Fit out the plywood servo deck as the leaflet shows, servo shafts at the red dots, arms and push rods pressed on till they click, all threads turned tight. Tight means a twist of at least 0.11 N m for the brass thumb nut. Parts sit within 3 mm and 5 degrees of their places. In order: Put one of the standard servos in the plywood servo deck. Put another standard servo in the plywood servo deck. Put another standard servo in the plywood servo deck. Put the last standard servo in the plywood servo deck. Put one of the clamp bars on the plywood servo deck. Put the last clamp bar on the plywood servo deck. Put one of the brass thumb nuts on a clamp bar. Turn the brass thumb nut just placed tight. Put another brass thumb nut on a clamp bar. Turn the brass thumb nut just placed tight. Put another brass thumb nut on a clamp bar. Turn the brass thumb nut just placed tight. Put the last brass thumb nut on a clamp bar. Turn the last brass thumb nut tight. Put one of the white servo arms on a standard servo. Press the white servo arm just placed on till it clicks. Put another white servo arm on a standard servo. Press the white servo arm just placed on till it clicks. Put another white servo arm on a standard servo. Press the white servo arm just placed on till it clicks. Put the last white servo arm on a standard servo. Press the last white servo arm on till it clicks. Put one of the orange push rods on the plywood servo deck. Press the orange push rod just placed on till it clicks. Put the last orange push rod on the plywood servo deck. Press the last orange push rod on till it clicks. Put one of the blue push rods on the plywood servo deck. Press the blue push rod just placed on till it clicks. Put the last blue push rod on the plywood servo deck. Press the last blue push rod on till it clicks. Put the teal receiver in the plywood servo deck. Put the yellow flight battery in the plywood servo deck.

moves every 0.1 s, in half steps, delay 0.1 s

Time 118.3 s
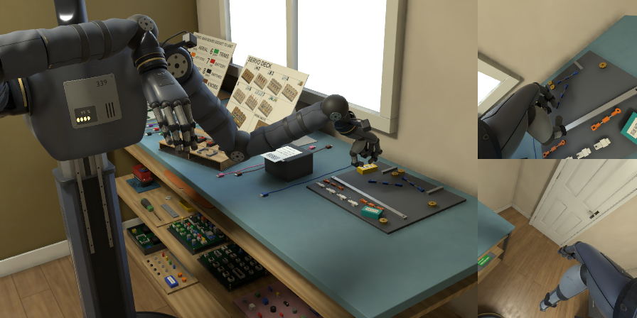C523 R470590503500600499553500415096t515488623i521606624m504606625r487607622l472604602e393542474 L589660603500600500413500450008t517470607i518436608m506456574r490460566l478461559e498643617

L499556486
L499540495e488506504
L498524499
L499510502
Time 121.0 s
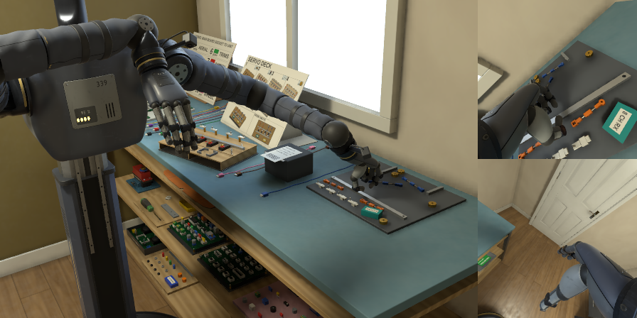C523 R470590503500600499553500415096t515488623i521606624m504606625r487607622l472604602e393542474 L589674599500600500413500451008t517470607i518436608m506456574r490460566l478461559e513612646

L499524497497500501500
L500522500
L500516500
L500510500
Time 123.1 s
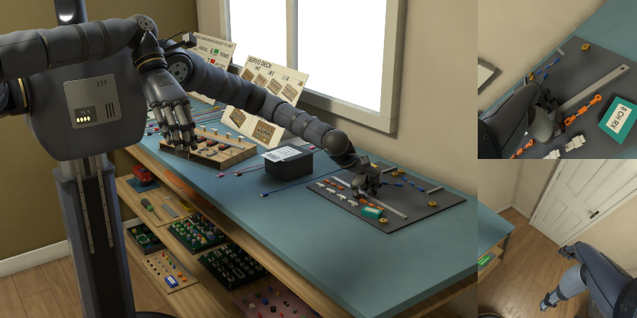C523 R470590503500600499553500415096t515488623i521606624m504606625r487607622l472604602e393542474 L589681599500600499413500451002t517466607i519442608m506456574r490460566l478461559e512616644

Lt501496498i501503499m500500497
Lm500500497r500500497
Lm500500497r500500497l500500498
Lm500500497l500500498
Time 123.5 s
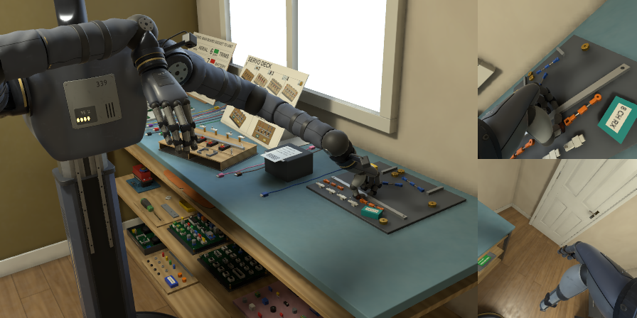C523 R470590503500600499553500415096t515488623i521606624m504606625r487607622l472604602e393542474 L589681599500600499413500451001t518466605i519442607m507456571r490460563l479460557e512616644

Li500503499m500500497r500500497l500500498
Lt500498499m500500497l500499498
L500500500
L500496500m500499498r500499498l500499498
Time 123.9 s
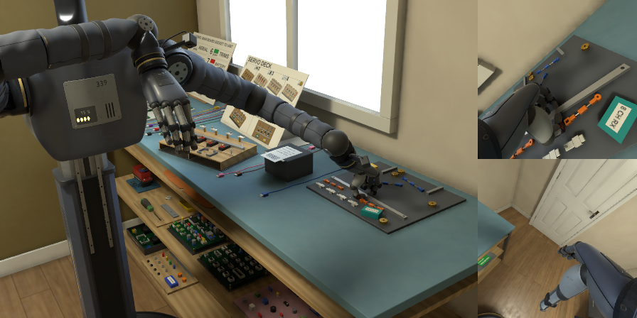C523 R470590503500600499553500415096t515488623i521606624m504606625r487607622l472604602e393542474 L589681599500600499413500451001t518465605i519442607m507456567r490460559l478460554e512616644

L500488500
L500476500
L500462500t500497499i501504499m500500499r500498499
L500448500498502499500e507470516
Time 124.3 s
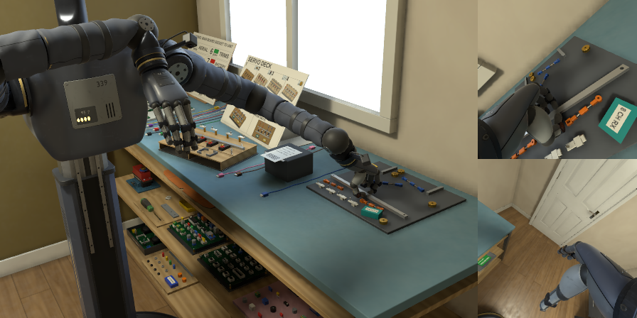C523 R470590503500600499553500415096t515488623i521606624m504606625r487607622l472604602e393542474 L589679599500600499413499451001t518465605i518442607m507455565r490459558l478459552e512615645

L499438497500504500500
L496434491500510500500
L490438478500520500500
L483448466500532500500
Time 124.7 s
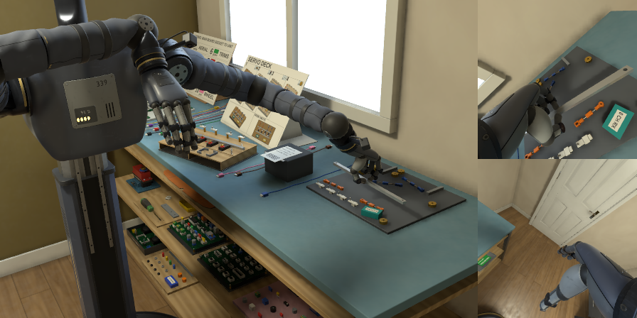C523 R470590503500600499553500415096t515488623i521606624m504606625r487607622l472604602e393542474 L589666598500600499411500454001t518466606i519443608m507455564r490457557l478459552e513609648

L478458452500548500500
L475466441500560500500
L472470434500566500500e500480512
L470472433500566500500e504478509
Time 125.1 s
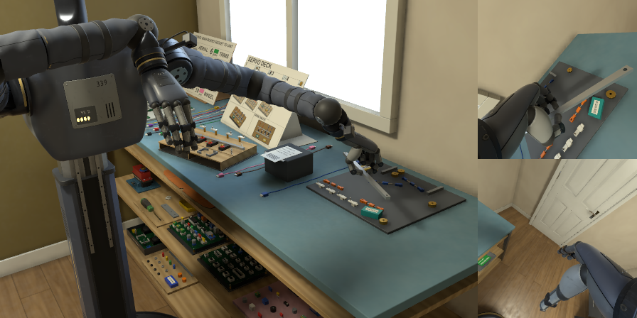C523 R470590503500600499553500415096t515488623i521606624m504606625r487607622l472604602e393542474 L584657588500600499401500486001t518466606i519443608m507456564r490457557l478459552e512606651

L470474433500568500500e506478506
L469474432500568500500
L470472430498568499500
L470472433497566501500
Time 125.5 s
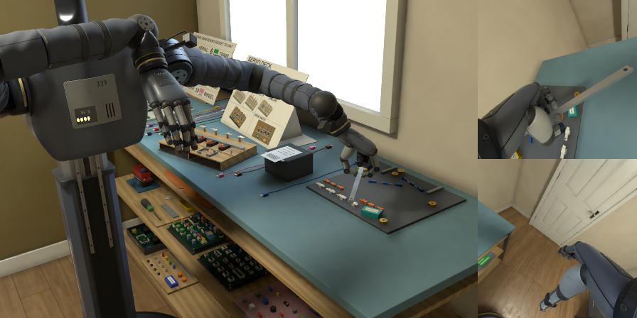C523 R470590503500600499553500415096t515488623i521606624m504606625r487607622l472604602e393542474 L578651574500600500407500536001t518466606i519443608m507456564r490457557l478459552e514600652

L475476441499560502500
L479480450500552500500
L485484463498538499500
L488488477497522501500
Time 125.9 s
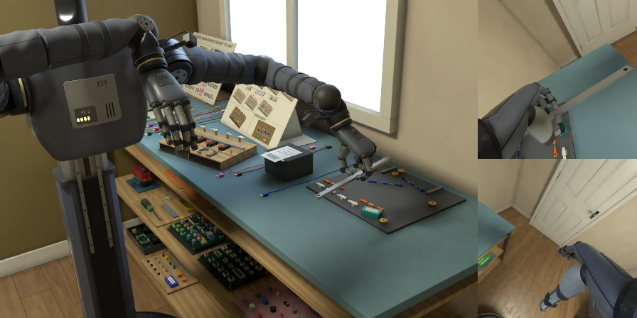C523 R470590503500600499553500415096t515488623i521606624m504606625r487607622l472604602e393542474 L572646561500600500431500573001t518466606i519443608m507456564r490457557l478459552e519594650

L495494490499510502500
hold
L500500500
hold
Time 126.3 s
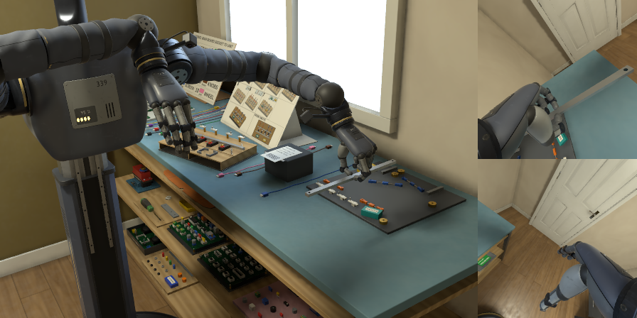C523 R470590503500600499553500415096t515488623i521606624m504606625r487607622l472604602e393542474 L571645558500600500440500580001t518466606i519443608m507456564r490457557l478459552e520592648

hold
B496500500
B489500500
B480500500
